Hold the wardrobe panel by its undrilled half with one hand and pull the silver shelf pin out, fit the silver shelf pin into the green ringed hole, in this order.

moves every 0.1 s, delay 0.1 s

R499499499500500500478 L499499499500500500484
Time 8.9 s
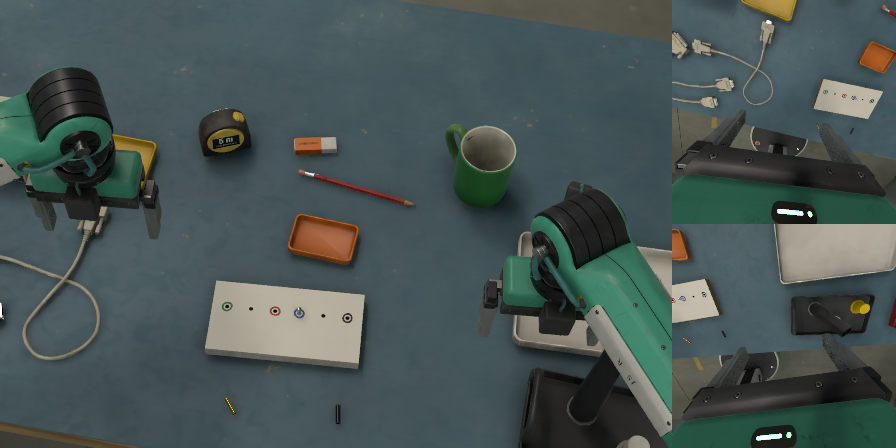C559 R564785388501600499600499492110e603742304 L440781418500600500600500492110e357746381

R491500500502498500500 L507500499e506495501
R480501502505495501466 L518501499500500500469e517485503
R470503504508492502500 L529502498
R463506506511490503477 L538504498500500500484
R460509508512489503500 L543508498
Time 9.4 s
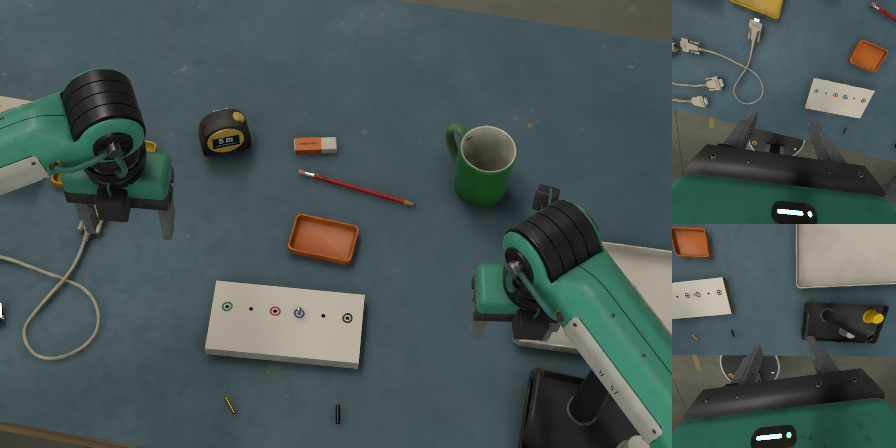C559 R554786389498600508600502502055e603742305 L450782418499600499600500492067e363742383

R459512508512489503477 L545510498501500499484
R460515508512489503500 L546513497
R461518508512489503477e498505508 L545517497501500499485
R464522509512488504500 L542521498
R467525510512488504500 L540525498
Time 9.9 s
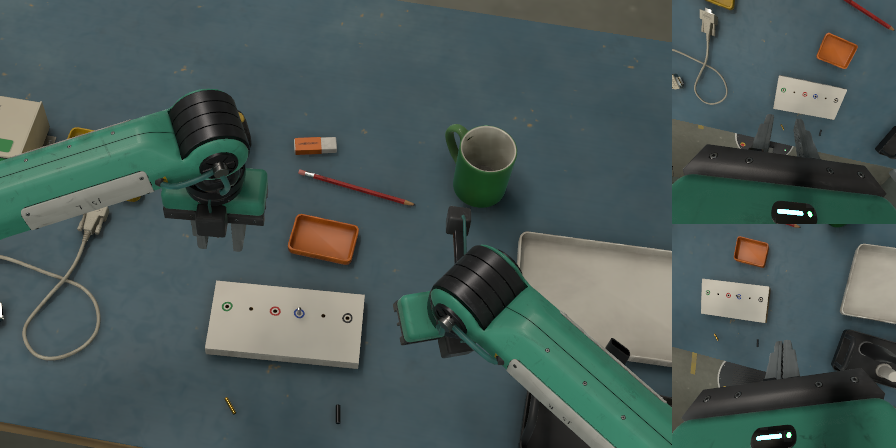C559 R532795394488595529597505524000e602745308 L476790418500600500600500492031e387744385

R470529511512489503500 L536530498
R473531511513489503500 L531535499
R476532511513489503500 L525539499
R480534511512489503500 L519540499
R485532510511489503500 L511537499
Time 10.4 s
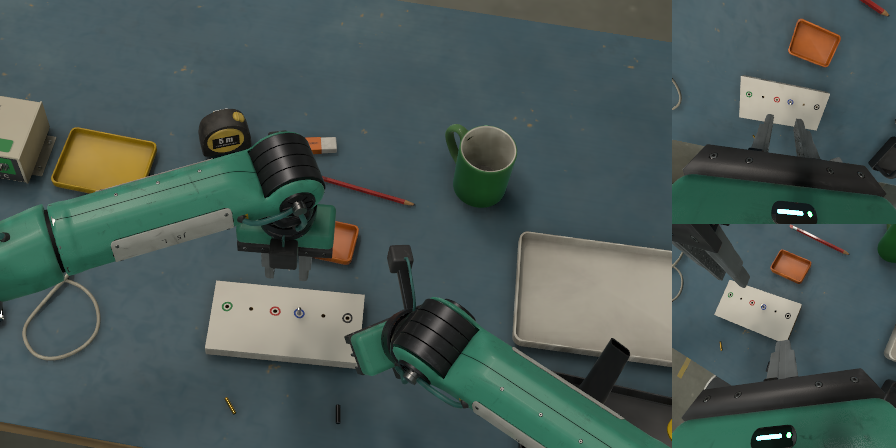C559 R517812400473585545589504546000e601753312 L494809418500600500600500492031e407753382

R489527508509491502500e498510504 L506532499501499500500
R492520506507494501500 L502524499
R495515504506496501500 L500516499
R498509502503497501500 L499509500
R499503500 L499503499
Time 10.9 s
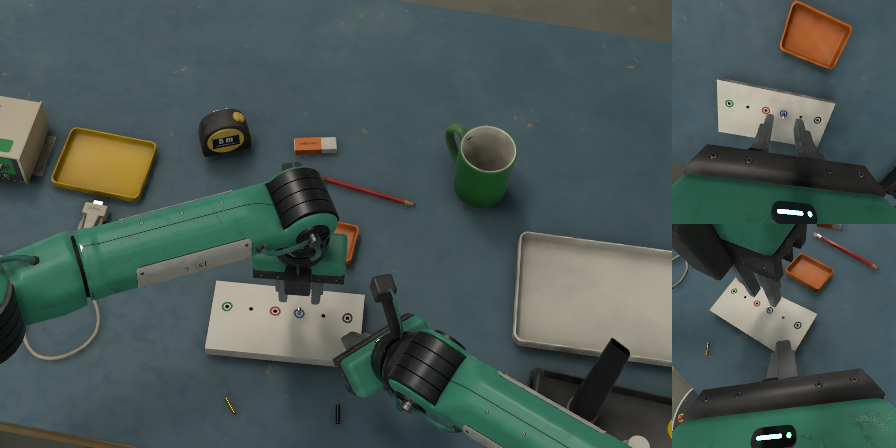C559 R513825403463577552582500558000e600759314 L497823418500600500600500493031e412761380

hold
hold
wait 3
R498498499 L498498498
R498497499
L498498499
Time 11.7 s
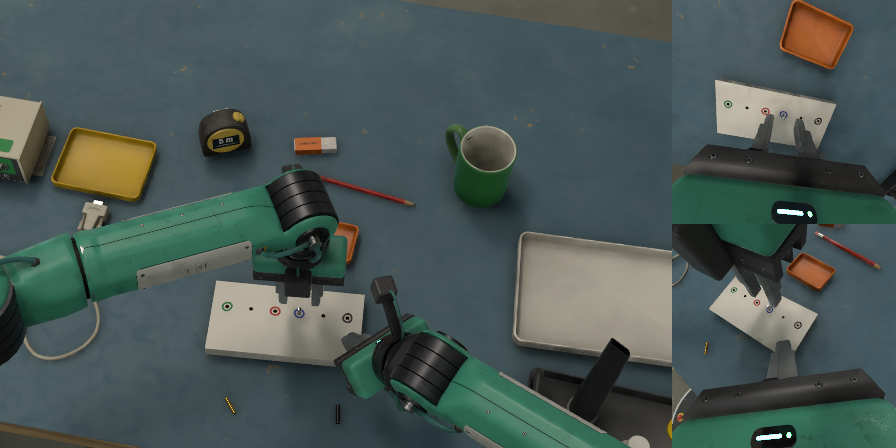C559 R513825403463577552581500558000e600759314 L497824418500600500600500493031e412762380

hold
hold
R498502500
R495510502
R492518504
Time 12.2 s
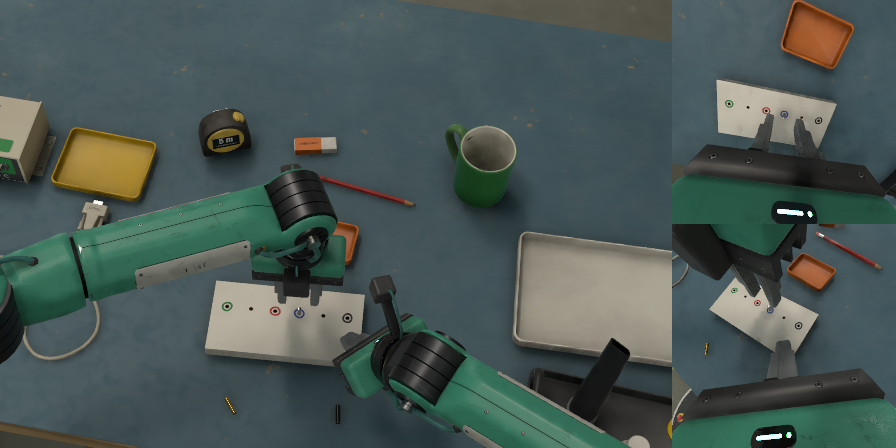C559 R512825404463577552581500558000e600759314 L497824418500600500600500493031e411761380

R494519503
R497516501
R498509499
hold
R499509499
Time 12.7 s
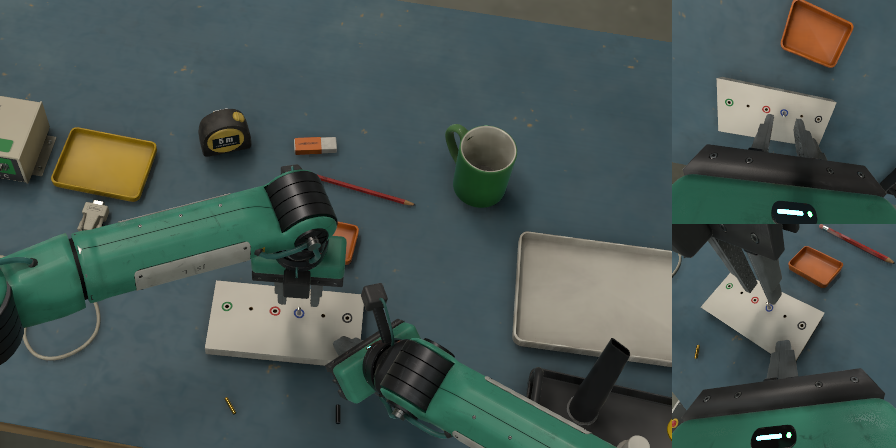C559 R510832405462576553581499558000e598763317 L497823417500600501600500493031e411761380

hold
L499501500
L500507499
L500513499
R499508499 L499515499
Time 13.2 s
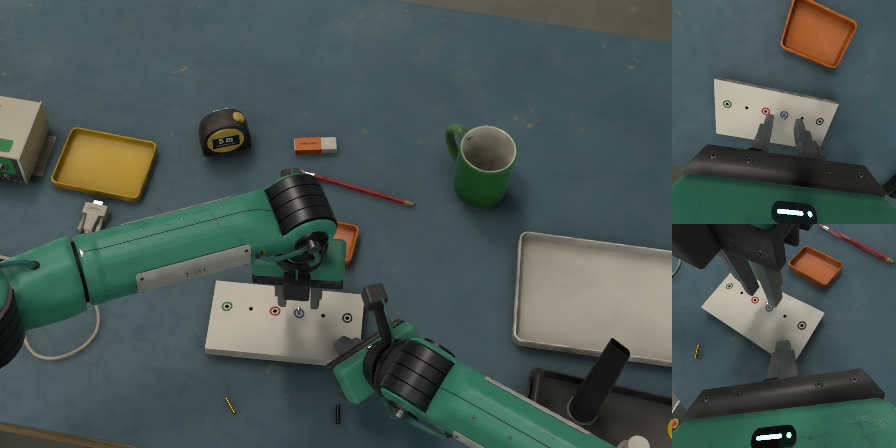C559 R510832405462576553581500558000e598763317 L497826417500600500600500493031e412762380

R498507499 L499514500499500499489
R498506499 L499510500
L499506499
L499502499
hold
